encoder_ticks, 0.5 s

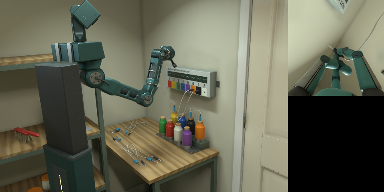R joints 21 55 108 22 -75 -98, 685 -53 623, 77 64 -3, -64 77 -1, 18, tips 0 29 106, 10 6 151, -10 6 151. Torso joints 722. Base. Camera -727 -948 755, 77 59 -25, 60 -80 -5
2287,2674,3276,2296,1192,937,18,0,29,106,10,6,151,-10,6,151,722,0,0,2048

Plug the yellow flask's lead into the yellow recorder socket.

2288,2674,3275,2297,1193,937,18,0,29,107,-10,-6,137,11,-6,137,672,0,0,2048
